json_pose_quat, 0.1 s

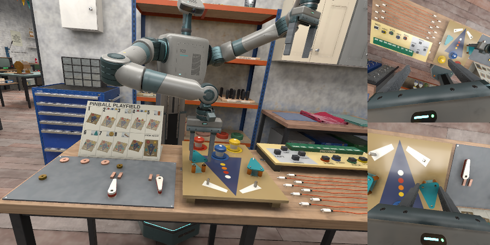R 598 -198 101, 0 0 -100, -51 -86 0, 62. L 631 230 533, 0 0 -100, 0 -100 0, 128. Base. Camera 1130 -598 452, -82 48 -30, 48 87 7
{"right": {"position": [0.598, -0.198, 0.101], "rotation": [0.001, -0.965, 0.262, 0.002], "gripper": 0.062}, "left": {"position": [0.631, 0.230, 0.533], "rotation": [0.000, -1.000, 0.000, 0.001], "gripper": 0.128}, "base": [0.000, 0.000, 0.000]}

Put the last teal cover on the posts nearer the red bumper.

{"right": {"position": [0.599, -0.199, 0.090], "rotation": [-0.001, -0.966, 0.259, -0.001], "gripper": 0.052}}
